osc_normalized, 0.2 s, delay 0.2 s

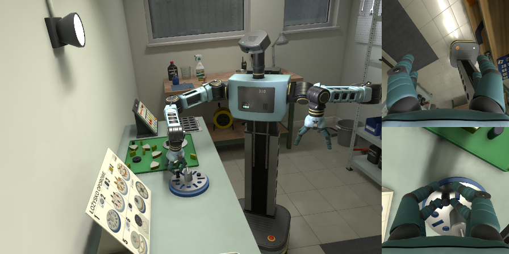R 515 -310 65, -11 -17 -98, -83 56 0, 20, tips 19 -18 131, 19 18 131, -19 16 130, -19 -15 130. L 330 301 208, 0 0 -100, 0 -100 0, 112, tips 19 66 131, 19 -66 131, -19 -66 131, -19 66 131. Base. Camera 1500 289 783, -82 -41 -40, -41 91 -8

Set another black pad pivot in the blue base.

[0.001, 0.001, -0.026, 0.000, 0.000, 0.000, 0.64, 0.000, 0.000, 0.000, 0.000, 0.000, 0.000, 0.000, 0.000, 0.000, 0.000, 0.000, 0.000, 0.000, 0.000, 0.000, 0.000, 0.000, 0.000, -1.00, 0.000, 0.000, 0.000, 0.000, 0.000, 0.000, 0.000, 0.000, 0.000, 0.000, 0.000, 0.000, 0.000, 0.000, 0.000]
